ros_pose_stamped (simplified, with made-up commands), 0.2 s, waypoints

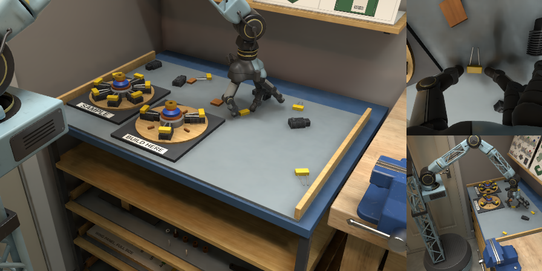R 742 -307 35, 0 0 -100, 83 -55 0, 46, tips 0 -36 176, 30 125 157, 0 33 178, -30 124 157. Camera -413 -760 718, 75 39 -54, 46 -89 0
pose: {position: {x: 0.7420, y: -0.3072, z: 0.0345}, orientation: {x: -0.881, y: -0.473, z: 0.000, w: 0.002}}
gripper: {position: 0.0460}
thumb: {thumb_x: 0.0000, thumb_y: -0.0360, thumb_z: 0.1756}
index: {index_x: 0.0303, index_y: 0.1247, index_z: 0.1567}
middle: {middle_x: 0.0000, middle_y: 0.0333, middle_z: 0.1782}
ring: {ring_x: -0.0303, ring_y: 0.1243, ring_z: 0.1570}

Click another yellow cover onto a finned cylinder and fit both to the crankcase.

gripper: {position: 0.0380}
thumb: {thumb_x: 0.0000, thumb_y: -0.0320, thumb_z: 0.1756}
index: {index_x: 0.0303, index_y: 0.1241, index_z: 0.1569}
middle: {middle_x: 0.0000, middle_y: 0.0283, middle_z: 0.1782}
ring: {ring_x: -0.0303, ring_y: 0.1241, ring_z: 0.1574}
